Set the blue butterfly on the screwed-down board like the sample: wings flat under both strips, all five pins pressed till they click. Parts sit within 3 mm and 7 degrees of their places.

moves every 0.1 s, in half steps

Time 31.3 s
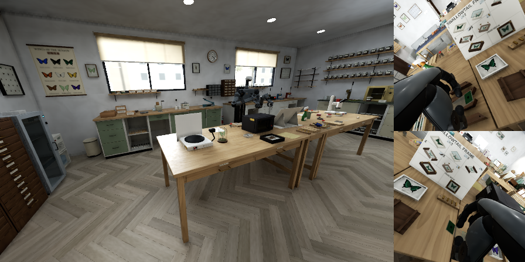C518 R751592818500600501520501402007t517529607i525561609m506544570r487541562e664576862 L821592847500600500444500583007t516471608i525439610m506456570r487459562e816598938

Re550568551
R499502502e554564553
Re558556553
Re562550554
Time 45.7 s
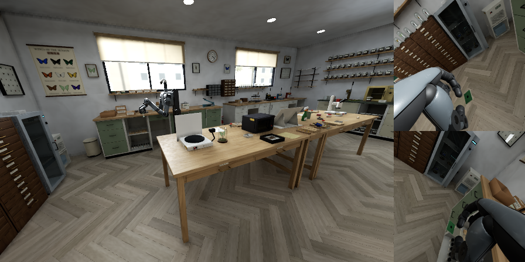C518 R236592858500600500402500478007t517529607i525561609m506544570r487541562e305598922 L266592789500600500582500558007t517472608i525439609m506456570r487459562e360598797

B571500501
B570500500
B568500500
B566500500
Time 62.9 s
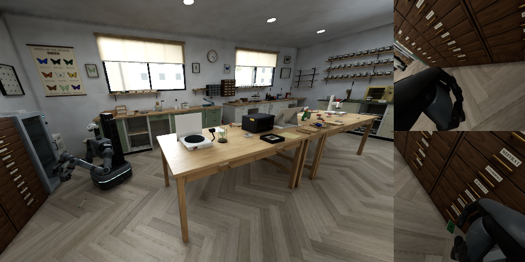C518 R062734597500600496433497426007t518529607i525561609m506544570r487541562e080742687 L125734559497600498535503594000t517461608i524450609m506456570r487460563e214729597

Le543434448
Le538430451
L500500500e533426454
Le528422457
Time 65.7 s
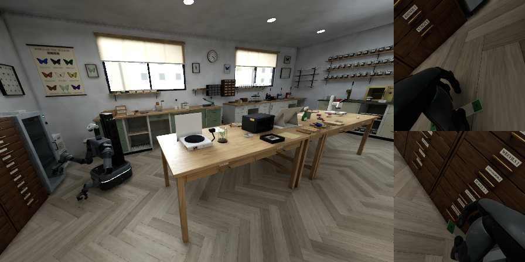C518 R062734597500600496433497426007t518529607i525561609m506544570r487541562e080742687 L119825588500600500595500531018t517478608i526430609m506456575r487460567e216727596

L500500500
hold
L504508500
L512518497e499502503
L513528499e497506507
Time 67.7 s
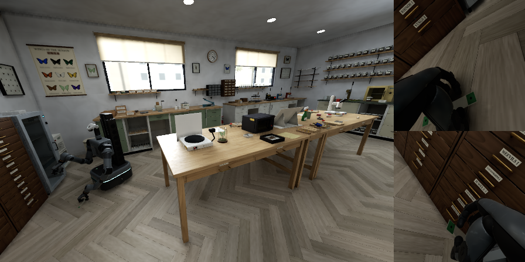C518 R062734598500600496433497426007t518529607i525561609m506544570r487541562e080742688 L121832588500600501595500531013t517475607i526435608m506456575r487460567e214729598

Lt500497500i499504500
Lt500497500i499504500
Lt500497501i499504501
Lt500496501i499504501
Lt500496500i499505500
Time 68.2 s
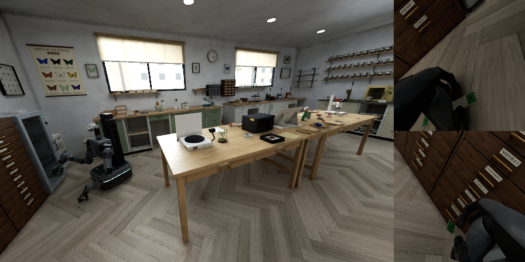C518 R062734598500600496433497426007t518529607i525561609m506544570r487541562e080742688 L121832588500600501595500531009t517473608i525439609m506456575r487460567e214729598

Lt500496500i499505500
Lt501498500i500503500
Li500502499m500500499r500500499
Lt501497499i500504498m500500497r500500497
hold
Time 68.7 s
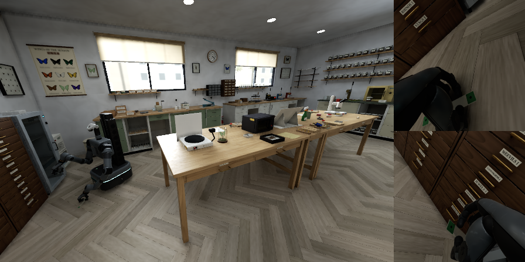C518 R062734598500600496433497426007t518529607i525561609m506544570r487541562e080742688 L121832588500600501595500531007t517472607i525439609m506456573r487460565e214729598

Lt501496499m500500497r500500497
Lm500500497r500500497
hold
Lm500500497r500500497
L505504501
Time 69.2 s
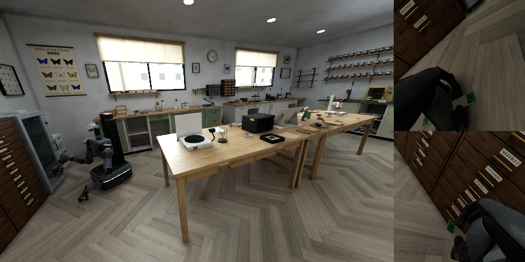C518 R062734598500600496433497426007t518529607i525561609m506544570r487541562e080742688 L121832588500600501595500531007t517471607i525439609m506456569r487460561e214729598

L505498501m500500497r500499498
L504492500
L502484499
L500472500i500505498m500499499r500499499
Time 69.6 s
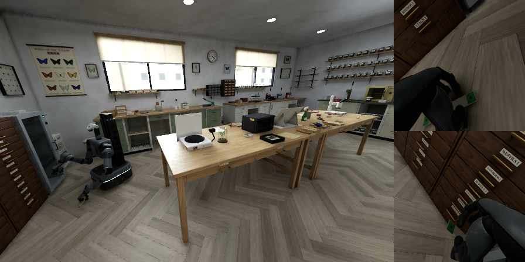C518 R062734597500600496433497426007t518529607i525561609m506544570r487541562e080742688 L122830588500600500595500531007t517471608i525439609m506456566r487459559e216728597

L500458500
L501438497500496500500e520462467
L501416495500494500500e524450459
L501400486500488500500e528446462
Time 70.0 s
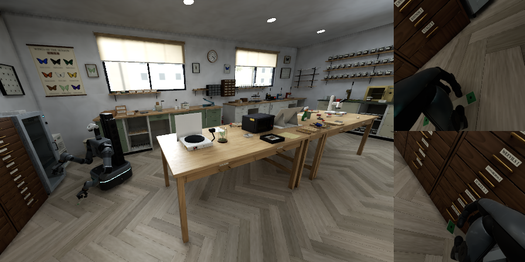C518 R062734597500600496433497426007t518529607i525561609m506544570r487541562e080742688 L122817587500600500594500533008t517471608i525440610m506455565r487458558e220721591

L503396477500478500500e529448471
L503398470501472502500e527454479
L502400466499470503500e525456483
L504402465498468501500
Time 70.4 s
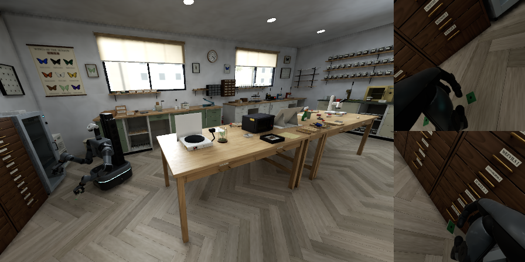C518 R062734597500600496433497426007t518529607i525561609m506544570r487541562e080742688 L122795581499600500586501550008t517471608i525440610m506455565r487458558e226710586

L504400465500468500500
L505400466500468500500
L505400466500468500500e508460483
L504400465498468501500e503460482
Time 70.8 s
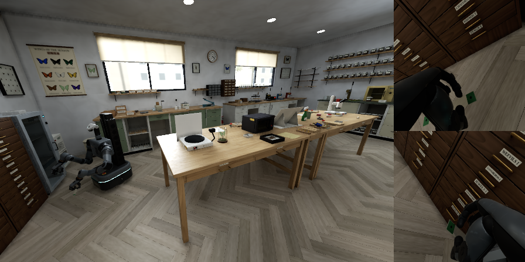C518 R062734597500600496433497426007t518529607i525561609m506544570r487541562e080742688 L123773573498600500572502570008t517471608i525440610m506455565r487458558e229702583

L502400466498468501500e501462483
L502400466501468502500e497462483
L504400465501468502500
L504402465500470500500
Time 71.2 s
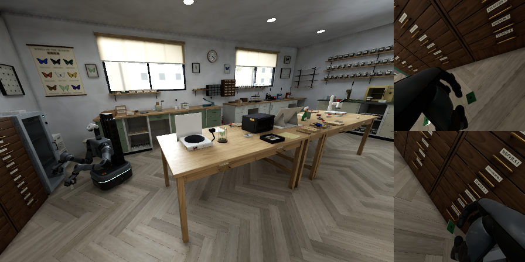C518 R062734597500600496433497426007t518529607i525561609m506544570r487541562e080742688 L124752566497600499553503585008t517471608i525440610m506455565r487458558e229694579

L504404467500470500500
L503422475500474500500
L501446483500482500500
L501470490
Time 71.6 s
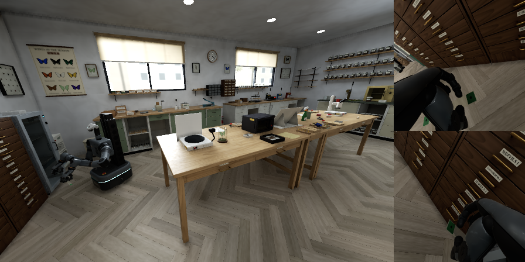C518 R062734597500600496433497426007t518529607i525561609m506544570r487541562e080742688 L125735560497600499537502593008t517471608i525440610m506455565r487458558e227689577

L500488496499498498500
hold
hold
hold
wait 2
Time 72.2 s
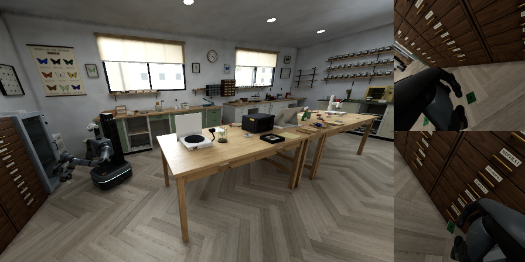C518 R062734597500600496433497426007t518529607i525561609m506544570r487541562e080742688 L125734559497600498536503593008t517471608i525440610m506455565r487458558e226688576

L497500499
hold
hold
hold
Le500516504
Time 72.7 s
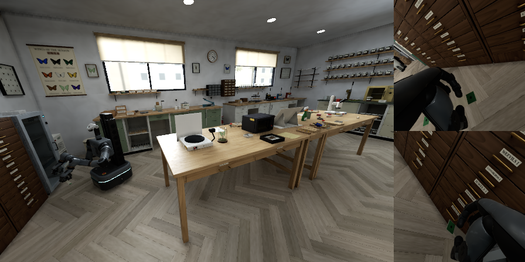C518 R062734597500600496433497426007t518529607i525561609m506544570r487541562e080742688 L124734559497600498536503593008t517471608i525440610m506455565r487458558e226688576

Le498548513
Le496578524
Le488588531
L500500500498498501500e482588536
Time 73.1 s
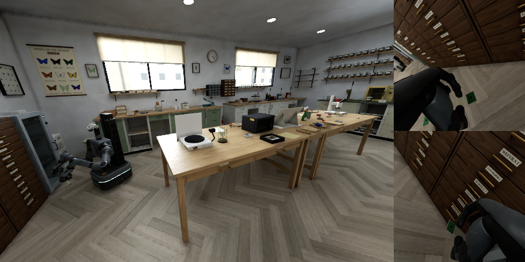C518 R062734597500600496433497426007t518529607i525561609m506544570r487541562e080742688 L124734559497600498536503593008t517471608i525440610m506455565r487458558e225702580

Le476588541
Le470586547
Le464584552
L500500500e459578556
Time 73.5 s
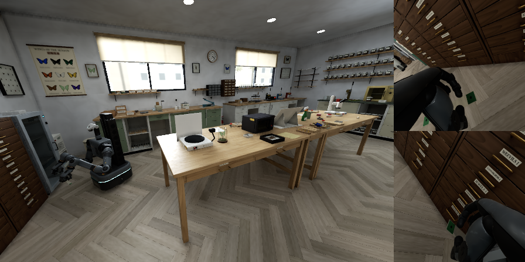C518 R062734597500600496433497426007t518529607i525561609m506544570r487541562e080742688 L124734559497600498535503594008t517471608i525440610m506455565r487458558e219720590

L500500500500500500500e454572559
Le449566562
L500500500e444558565
Le440552567
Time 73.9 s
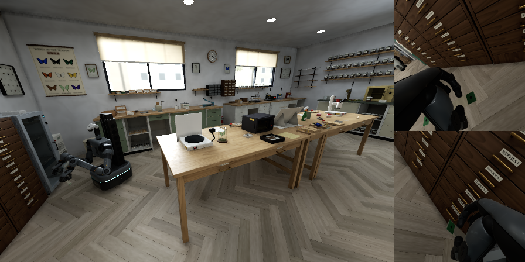C518 R062734597500600496433497426007t518529607i525561609m506544570r487541562e080742688 L124734559496600498535503593008t517471608i525440610m506455565r487458558e208735604

Le437544569
Le439534565
L500500500
Le487506513
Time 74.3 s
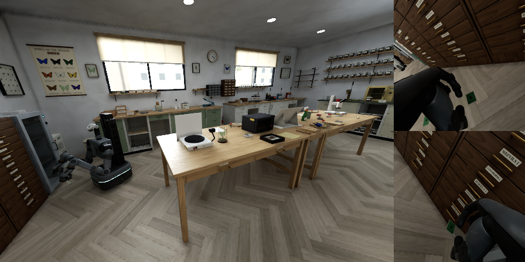C518 R062734597500600496433497426007t518529607i525561609m506544570r487541562e080742688 L124734559497600498535503593008t517471608i525440610m506455565r487458558e197742616

hold
hold
hold
hold
R500494500e500494500 L500494500e500492500
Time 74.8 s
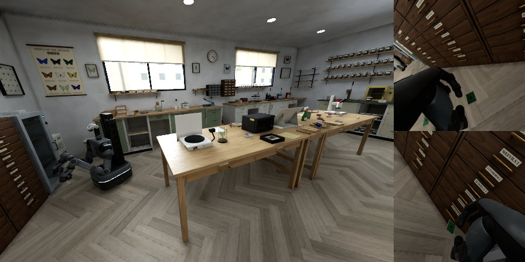C518 R062734597500600496433497426007t518529607i525561609m506544570r487541562e080742687 L124734559497600498535503593008t517471608i525440610m506455565r487458558e196742616

R500484500e500484500 L500484500e500484500
R500476500e500476500 L500476500e500476500
R500470500e501468502 L500470500e500468500
R500462500e500462500 L500462500e500460500
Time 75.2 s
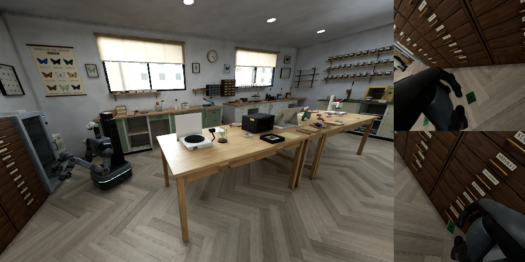C518 R062728597500600496433497426007t518529607i525561609m506544570r487541562e080738687 L124728559497600498535503593008t517471608i525440610m506455565r487458558e196737616

R500454500e499458498 L500454500e498456497
R500448500e498456492 L500448500e494456494
R500452500e500458496 L500452500e496458498
R500456500e501458497 L501456502e497458499
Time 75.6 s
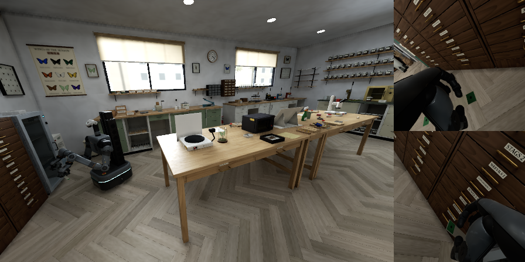C518 R062718597500600496433497426007t518529607i525561609m506544570r487541562e080728686 L124717559497600498535503593008t517471608i525440610m506455565r487458558e195728615

R500458500e500458500 L500458500e500458500
R500458500e500458500 L500458500e500458500
R501460502e501458502 L500460500e500458500
R501460502e500458500 L500460500e500458500
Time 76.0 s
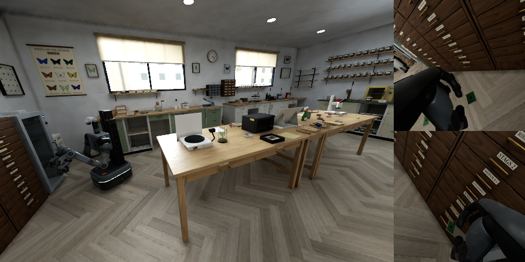C518 R062709598500600496433497426007t518529607i525561609m506544570r487541562e080720686 L124708559497600498535503593008t517471608i525440610m506455565r487458558e195719615

R500460500e500458500 L500460500e500458500
R500458500e499458498 L500458500e500458500
R500458500e500458500 L500458500e500458500
R500456500e499458498 L500456500e500458500
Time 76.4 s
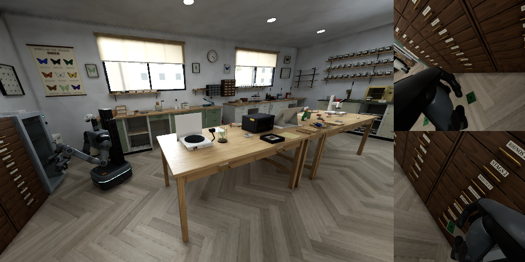C518 R062699597500600496433497426007t518529607i525561609m506544570r487541562e080711686 L124699559497600498535503593008t517471608i525440610m506455565r487458558e195710615

R500458500e500458500 L500458500e500458500
R500460500e501458502 L500460500e501458502
R500460500e501458502 L500460500e501458502
R500456500e499458498 L501456502e499458498
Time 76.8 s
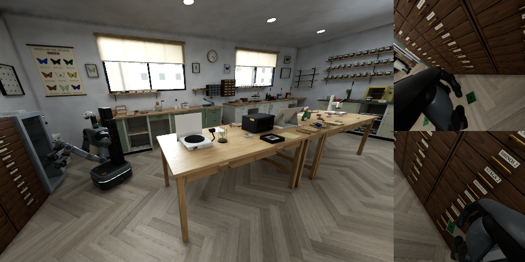C518 R062691597500600496433497426007t518529607i525561609m506544570r487541562e080702686 L124690559497600498535503593008t517471608i525440610m506455565r487458558e195701615

R500458500e499458498 L501458502e499460498
R500462500e501460502 L500462500e500460500
R500462500e501460502 L500462500e500460500
R500458500e500460500 L500458500e499458498
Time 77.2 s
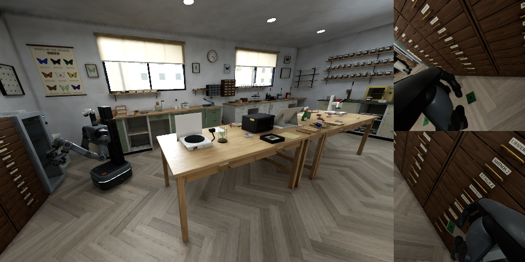C518 R062682597500600496433497426007t518529607i525561609m506544570r487541562e080693686 L124682559497600498535503593008t517471608i525440610m506455565r487458558e195693615

R500458500e500458500 L500458500e500458500
R500458500e500458500 L500458500e500458500
R500460500e501458502 L500460500e501458502
R500458500e500458500 L500458500e500458500
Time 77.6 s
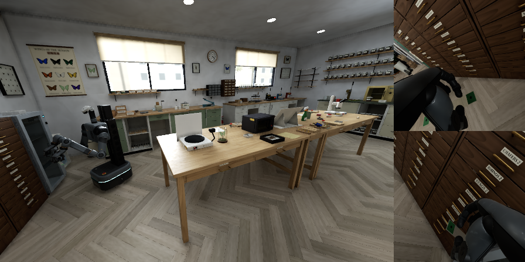C518 R062673597500600496433497426007t518529607i525561609m506544570r487541562e080684686 L124673559497600498535503593008t517471608i525440610m506455565r487458558e195684615

R500458500e500458500 L500460500e500458500
R500458500e500458500 L500458500e500458500
R500460500e501458502 L500460500e501458502
R501466502e501460506 L500466500e505460504
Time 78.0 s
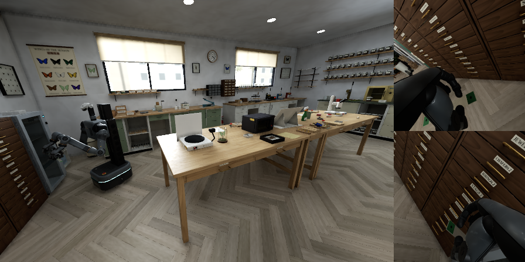C518 R062664597500600496433497426007t518529607i525561609m506544570r487541562e080675686 L124664559497600498535503593008t517471608i525440610m506455565r487458558e195675615

R501476502e502466508 L500476500e506466506
R500484500e500478504 L500484500e504478502
Re500490500 L500492500e500490500
hold
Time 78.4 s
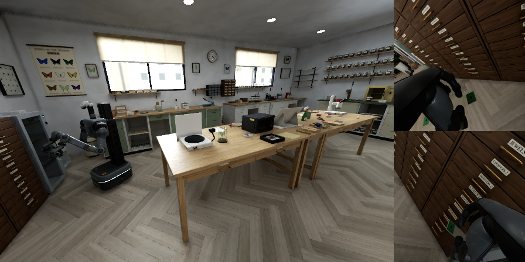C518 R062662597500600496433497426007t518529607i525561609m506544570r487541562e080670688 L124662559497600498535503593008t517471608i525440610m506455565r487458558e196670616

R500498500
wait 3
R500496500 L500494500t500497498
R500488500e499490498 L500488500e499490498
R500480500e500478500 L500480500e500480500
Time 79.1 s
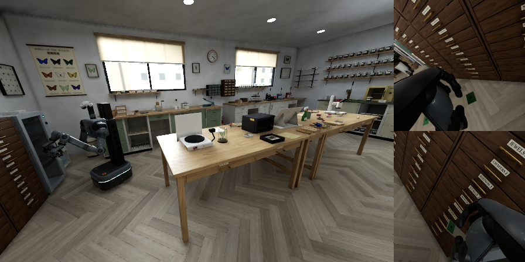C518 R062660597500600496433497426007t518529607i525561609m506544570r487541562e080669687 L124660559497600498535503593008t517471608i525440610m506455565r487458558e196669616

R500472500e501470502 L501472502e501470502
R501466502e501464502 L501466502e501464502
R500456500e499458498 L500458500e499458498
R500450500e499456494 L500450500e495456496
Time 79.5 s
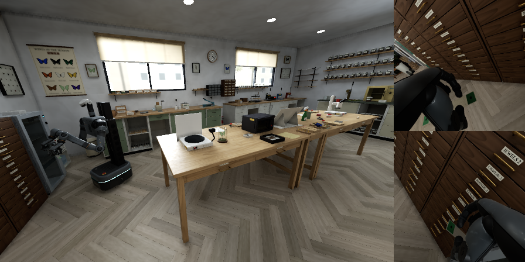C518 R062653597500600496433497426007t518529607i525561609m506544570r487541562e080662687 L124653559497600498535503593008t517471608i525440610m506455565r487458558e196661616

R500450500e499456494 L500448500e494456494
R500452500e500458496 L500452500e495458496
R500456500e499458498 L500456500e497458499
R500458500e500458500 L500458500e500458500
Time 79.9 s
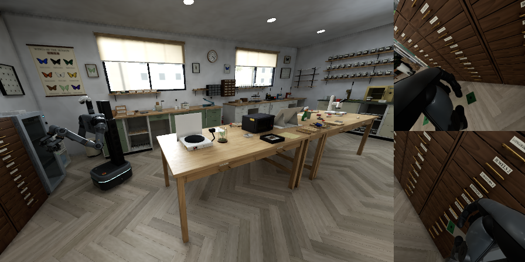C518 R062643597500600496433497426007t518529607i525561609m506544570r487541562e080653686 L124643559497600498535503593008t517471608i525440610m506455565r487458558e195652615

R500458500e500458500 L500458500e500458500
R500460500e501458502 L500460500e501458502
R500458500e500458500 L500460500e500458500
R501460502e500458500 L500460500e500458500
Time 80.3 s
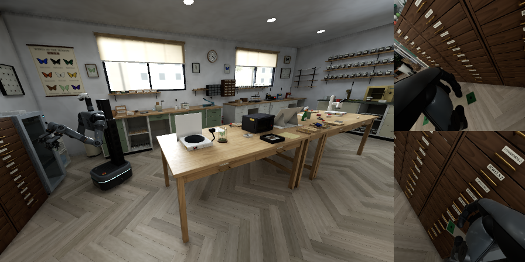C518 R062634597500600496433497426007t518529607i525561609m506544570r487541562e080644686 L124634559497600498535503593008t517471608i525440610m506455565r487458558e195643615

R500458500e500458500 L501458502e499458498
R500458500e500458500 L501458502e500458500
R500456500e499458498 L500456500e499458498
R500458500e500458500 L500458500e499458498
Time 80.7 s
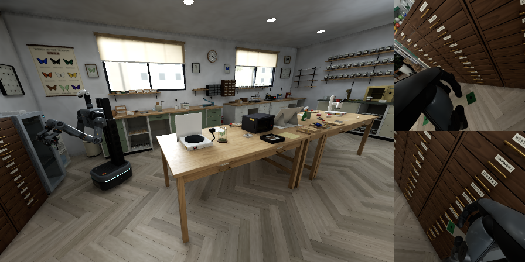C518 R062625597500600496433497426007t518529607i525561609m506544570r487541562e080635686 L124625559497600498535503593008t517471608i525440610m506455565r487458558e195634615

R500460500e501458502 L500460500e500458500
R500458500e500458500 L500458500e500458500
R501458502e500458500 L500458500e500458500
R500458500e500458500 L500458500e500458500
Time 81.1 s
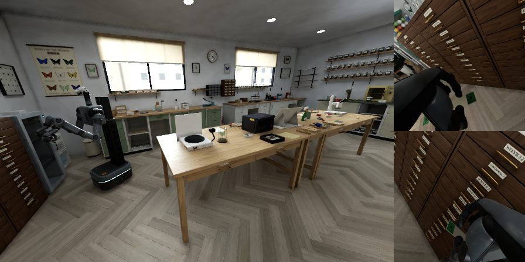C518 R062616597500600496433497426007t518529607i525561609m506544570r487541562e080626686 L124616559497600498535503593008t517471608i525440610m506455565r487458558e195625615

R500458500e500458500 L500458500e500458500
R500456500e500458500 L500458500e500458500
R500458500e500458500 L500458500e500458500
R500460500e501458502 L500460500e500458500
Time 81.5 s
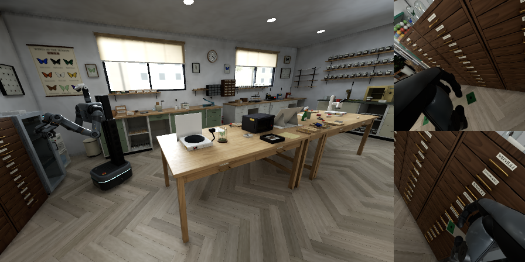C518 R062607597500600496433497426007t518529607i525561609m506544570r487541562e080617686 L124607559497600498535503593008t517471608i525440610m506455565r487458558e195616615

R500460500e501458502 L500458500e500458500
R500456500e500458500 L501456502e500458500
R500456500e499458498 L501456502e500458500
R501460502e500458500 L500460500e500458500
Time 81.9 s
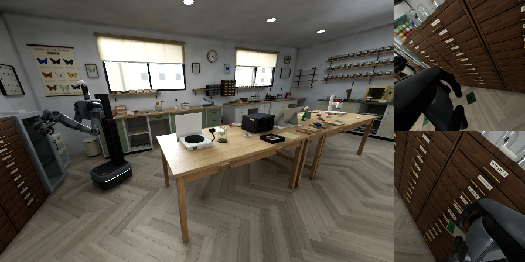C518 R062598597500600496433497426007t518529607i525561609m506544570r487541562e080608686 L124597559497600498535503593008t517471608i525440610m506455565r487458558e195607615

R501462502e501460502 L500462500e501460502
R500464500e500460504 L500466500e502460503
R500470500e502460508 L500472500e506462506
R500480500e501472506 L500480500e505472504
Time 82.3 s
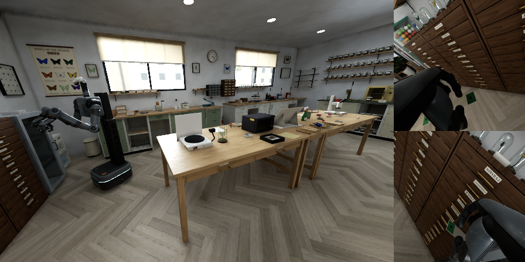C518 R062590597500600496433497426007t518529607i525561609m506544570r487541562e080599687 L124590559497600498535503593008t517471608i525440610m506455565r487458558e196599616

R500490500e501486502 L500488500e501486502
hold
hold
hold
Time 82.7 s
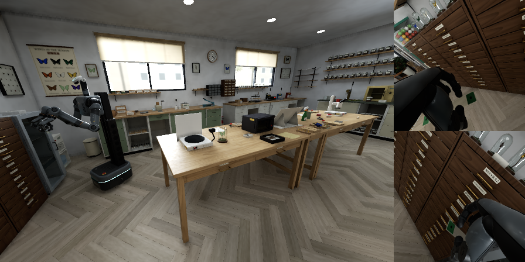C518 R062589597500600496433497426007t518529607i525561609m506544570r487541562e080597688 L124589559497600498535503593008t517471608i525440610m506455565r487458558e196597616

hold
B501500502
B503500507
B504500516
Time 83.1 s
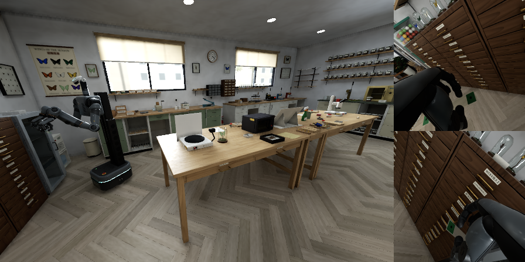C518 R063589596500600496434497425007t518529607i525561609m506544570r487541562e080597687 L125589558497600498534503594008t517471608i525440610m506455565r487458558e196597616

B506500526
R503498498 L502500499 B508500535
R503498498 B510500542
L504500498 B511501549
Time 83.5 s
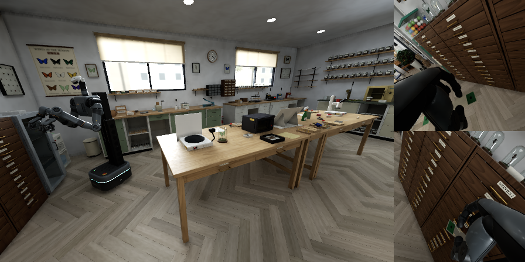C518 R071589583501600496442497418007t518529607i525561609m506544570r487541562e079597676 L138589552497600497524503597008t517471608i525440610m506455565r487458558e201597617

B513501556
R502500499 B515501562
B516501567
B517501573
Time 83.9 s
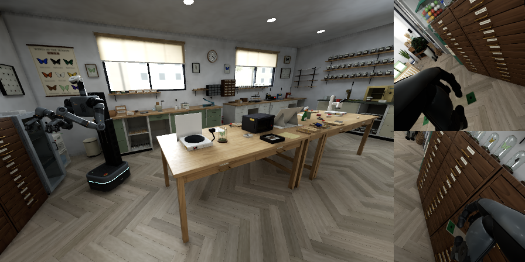C518 R090589562502600496459497409007t518529607i525561609m506544570r487541562e079597657 L161589545498600497505503600008t517471608i525440610m506455565r487458558e211597621

B518501577
B519502581
L502500502 B520502583
B520502584
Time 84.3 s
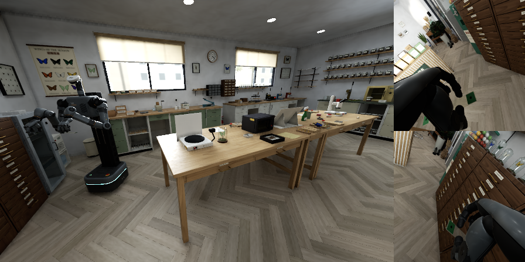C518 R118589542502600497482497402007t518529607i525561609m506544570r487541562e085597631 L192589542498600496481503598008t517471608i525440610m506455565r487458558e221597627

B520502583
R502498500 L500498500 B519502583
B519502581
B519502578
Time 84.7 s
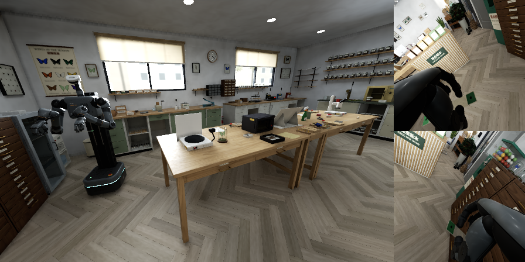C518 R152589529503600497506497400007t518529607i525561609m506544570r487541562e098597607 L223589547499600496458503591008t517471608i525440610m506455565r487458558e231597637

B518502575
B517502571
R497500501 B516501566
B514501559
